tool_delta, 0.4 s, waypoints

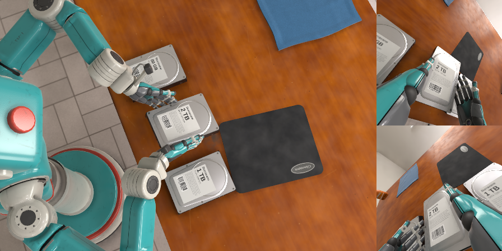R -23 872 222, -2 18 98, 82 57 -9, 20, tips 37 68 49, 17 95 64, 2 102 65, -13 97 62, -27 83 54. L -48 864 245, 56 22 -80, -35 -81 -47, 21, tips 37 -69 49, 18 -95 64, 3 -105 63, -12 -99 61, -25 -82 54. Camera 1729, 0 97 25, 100 0 0

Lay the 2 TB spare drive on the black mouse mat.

R550557482499503501498t500500500i500501500m501497504r502489511l500490509 L551493549485511512485t500500500i500500500m502514515r502512512l499501501
